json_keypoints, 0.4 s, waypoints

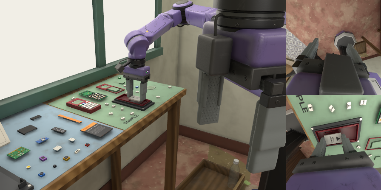R 376 -353 35, 0 -1 -100, 65 -76 1, 51. L 462 362 275, 0 0 -100, 0 -100 0, 94. Base. Camera 640 590 432, -27 -89 -37, -96 29 1
{"right": {"points": [375.4, -351.5, 155.5, 352.6, -325.6, 35.2, 398.6, -379.7, 35.8]}, "left": {"points": [461.6, 361.8, 395.5, 461.7, 304.9, 275.4, 461.8, 418.9, 275.5]}, "base": [0.0, 0.0, 0.000]}

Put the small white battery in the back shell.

{"right": {"points": [378.1, -350.6, 150.9, 356.8, -325.3, 30.9, 399.6, -375.7, 30.9]}, "left": {"points": [462.3, 362.0, 395.3, 462.3, 305.0, 275.3, 462.3, 419.0, 275.3]}, "base": [0.0, 0.0, 0.001]}
